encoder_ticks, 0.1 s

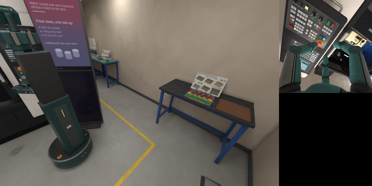R joints -35 -10 104 -90 -91 -4, 479 3 218, 96 -28 0, 28 96 0, 51, tips 0 -34 153, 29 17 153, -29 17 153. Torso joints 824. Base. Camera -1278 356 775, 39 -77 -50, -88 -47 4
1652,1934,3228,1022,1010,2006,51,0,-34,153,29,17,153,-29,17,153,824,0,0,2048

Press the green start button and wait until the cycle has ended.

1650,1932,3232,1021,1007,2006,51,0,-34,153,29,17,153,-29,17,153,824,11,0,2046
